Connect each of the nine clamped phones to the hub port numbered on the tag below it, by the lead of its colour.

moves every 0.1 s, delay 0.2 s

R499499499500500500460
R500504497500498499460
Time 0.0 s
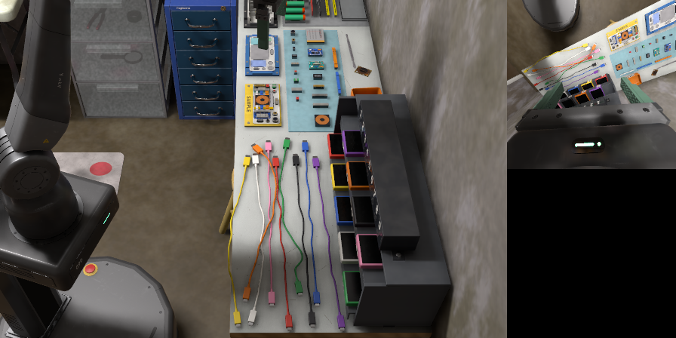C550 R511687505500600500532500595110e424628473

R501512494500495498460
R502522489499491496460
R504532485499487495460
R506539483499484494467
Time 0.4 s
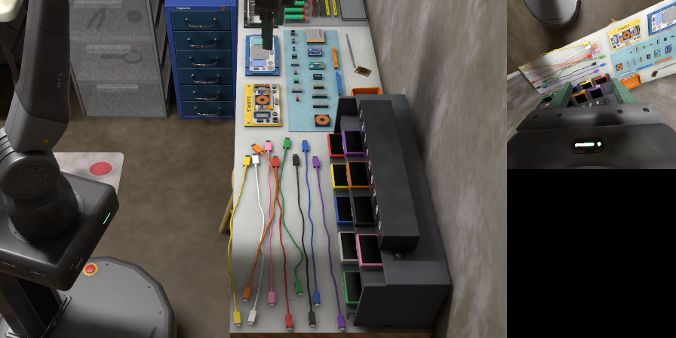C550 R512692503503600499524500597057e424627472

R507542482499483493500
R506542481500483492500
R506542481500483492500
R506542482500483493500
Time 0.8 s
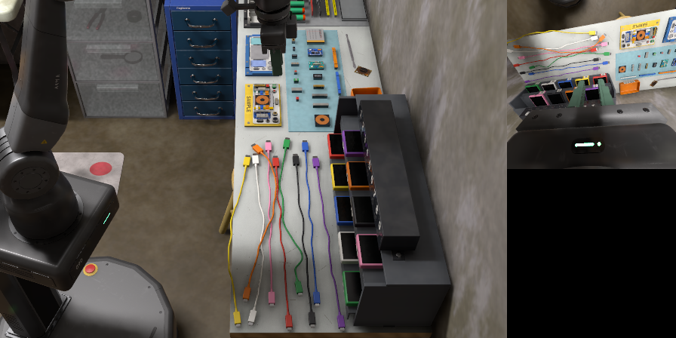C550 R516713495514599501496500600024e423626469

R506542482501483493500
R506540482502484493500
R505537483502485494500
R505532486502487495500
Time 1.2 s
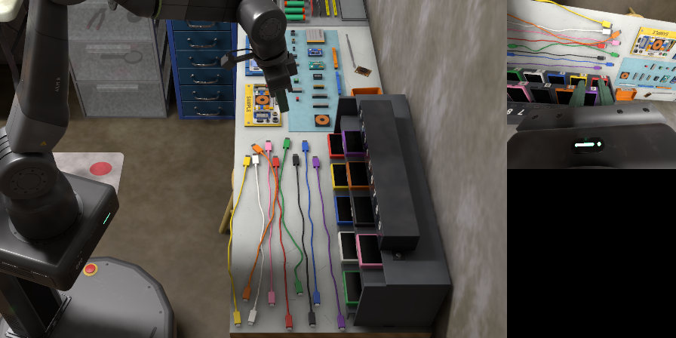C550 R519731487523597507471500596024e426627467

R504525489502489495500
R502517491501492496500
R500511494500495498500
R500506497500498499500
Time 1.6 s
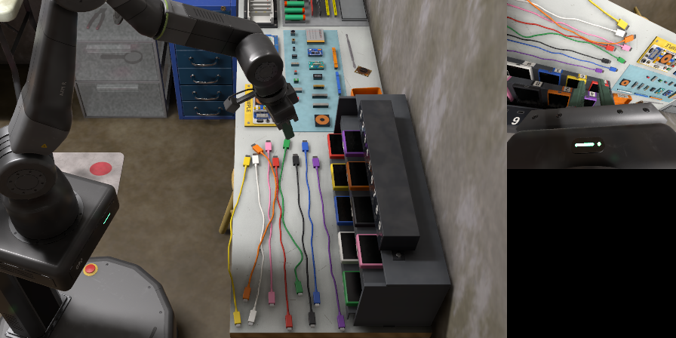C550 R521742483528595513457500590024e431629466

hold
R499500499
hold
hold
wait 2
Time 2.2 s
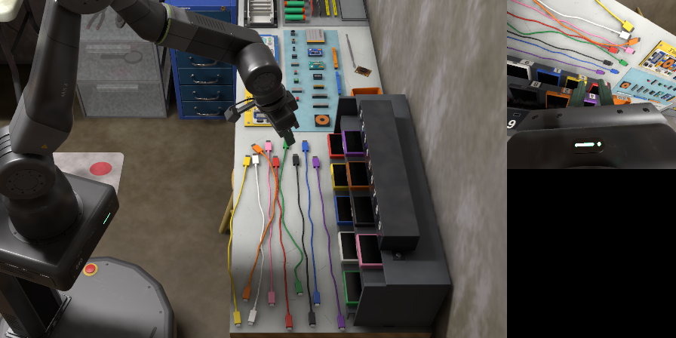C550 R521743482528595513456500590024e432630466

hold
R498498499
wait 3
R500502501500497500500
R503506503499493501500
R506511506498489502500
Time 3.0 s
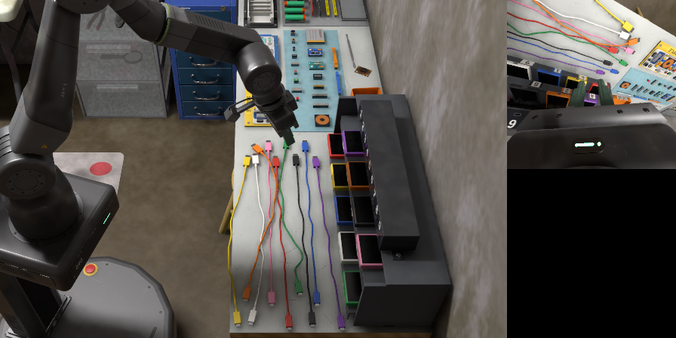C550 R521743482528595514455500589024e432630466

R508514508498486502500
R508516509497483502500
R509516509497483501500
R509516510497483501500
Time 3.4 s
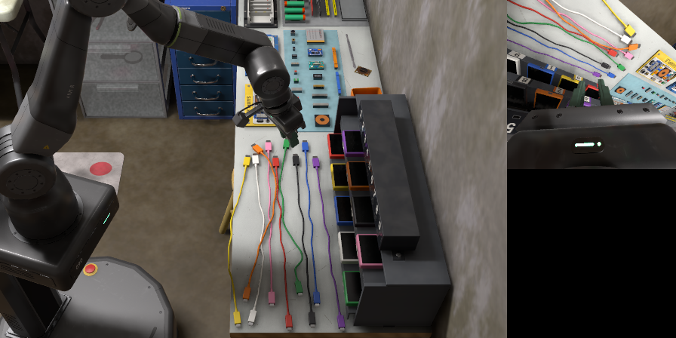C550 R524748485522596515440502580024e440634469

R509516510496483501500
R509517510496483501500
R509517510496483501500
R509516509496482500500
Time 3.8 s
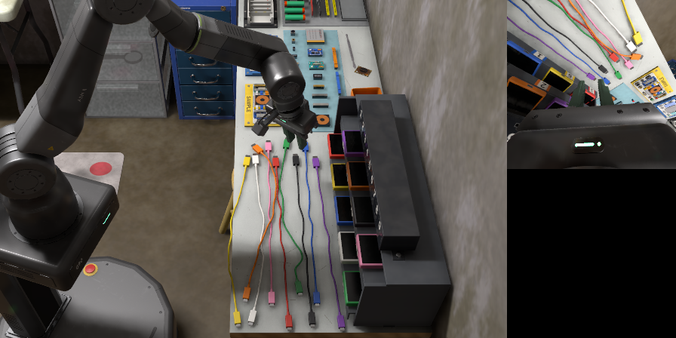C550 R528756490516598515421504561024e448641473

R508516509496482500500
R508516510496483500500
R509517510496483499500
R509517509497483499500
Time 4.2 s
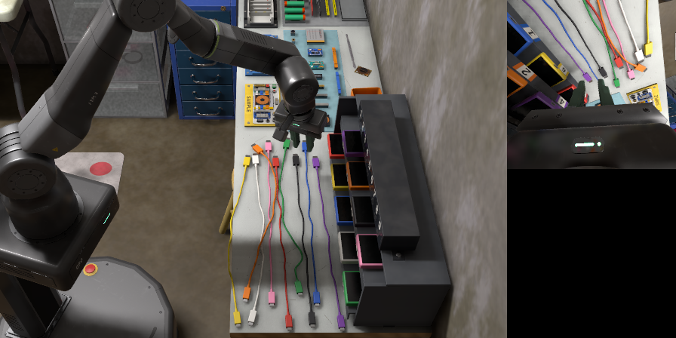C550 R533765495511599512406507535024e455648477

R508517508497484499500
R507515508497485499500
R506513507497486498500
R505511505498489498500
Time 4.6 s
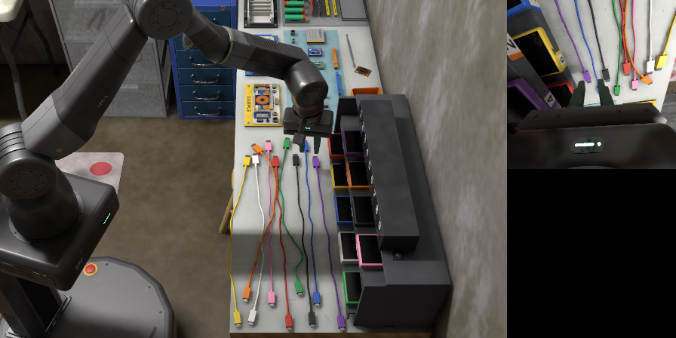C550 R537772498510599509401508513024e461655481

R503509504498492499500
R502506502499495499500
R501504501499497499500
R500503500
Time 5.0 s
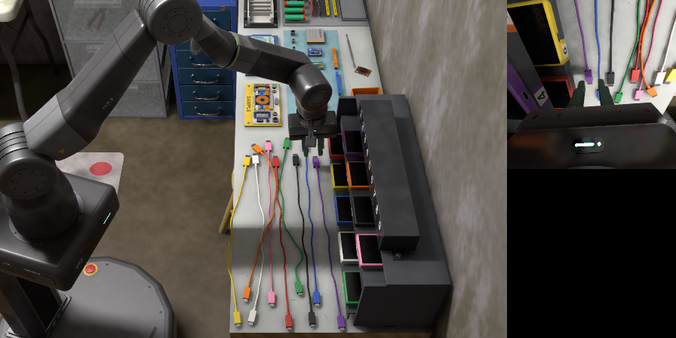C550 R539777501510599508401511497024e463659483

hold
hold
R499499499
hold
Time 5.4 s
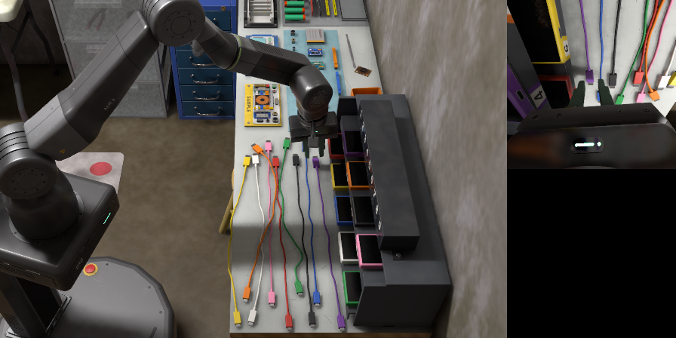C550 R540778501511599507401511495024e464660484

hold
R500507498501500500497
R502515496501499500500
R502517497
R501514499
R500507500500500500500
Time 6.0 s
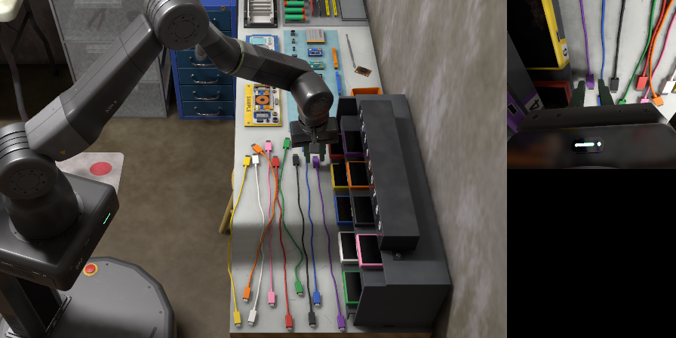C550 R541784500510599508401511495022e466663484

hold
R499501499500500500479
hold
hold
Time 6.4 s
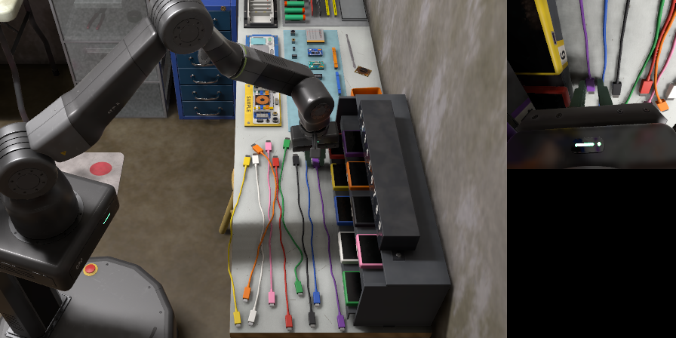C550 R541785500510599508401510495015e467665484

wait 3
R496493505500501500500
R493484512500502500500
R490474523500506500500
R489469533500510500500
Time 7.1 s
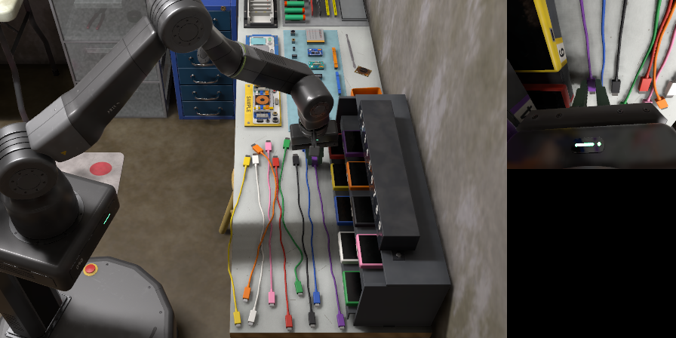C550 R540783503510599508401510496015e465663485

R489466539500512501500
R490464541500513501500
R491463539500513501500
R491461537500513501500
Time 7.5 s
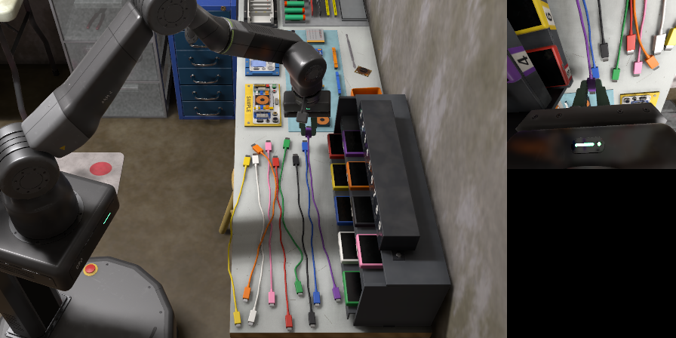C550 R536768519510599506401509513015e457657492

R492458534501512501500
R492456532501512501500
R493453527501513501500
R494451523500513501500
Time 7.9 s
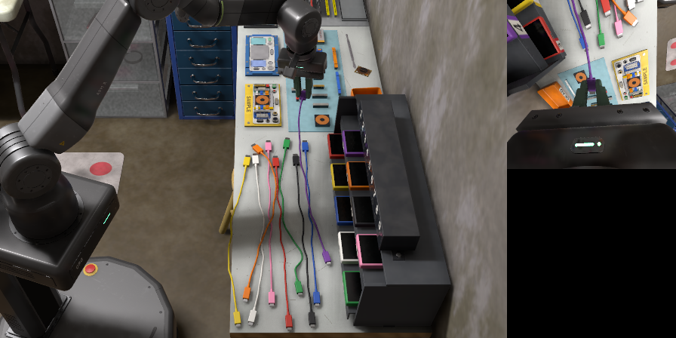C550 R532748536510599504406508534015e450653497

R495448516500513501500
R496446510501513500500
R498445500501513500500
R499446493501512501500
